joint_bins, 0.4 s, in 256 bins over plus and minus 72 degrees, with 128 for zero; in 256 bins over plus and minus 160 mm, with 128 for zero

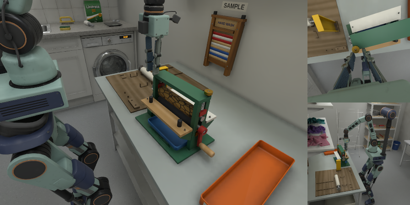R joints 13 13 -2 118 1 49 -21, 417 -103 268, -1 1 -100, 10 -100 -1, 30. Torso joints 396. Base. Camera 121 -639 519, 41 72 -56, 88 -48 1

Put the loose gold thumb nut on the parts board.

126 131 129 123 128 129 131 55 128 128 128 128
